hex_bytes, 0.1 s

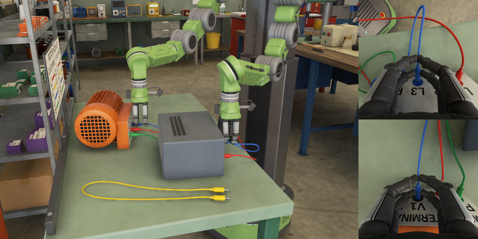R -158 505 1233, 0 100 0, 7 0 -100, 0, tips 18 -7 147, 18 8 147, -18 10 146, -18 -12 146. L 164 506 1059, 0 100 0, 9 0 -100, 0, tips 18 3 147, 18 -7 148, -18 -12 146, -18 11 146. Base. Camera 558, 0 37 93, 100 1 0

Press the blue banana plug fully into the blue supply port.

800800800800800800FFF8008107EE8007ED7F48007EE7EE8008117F47DF8037F9800800800FFF8007ED7ED8008207D980081C7DF8007E07E0800800800
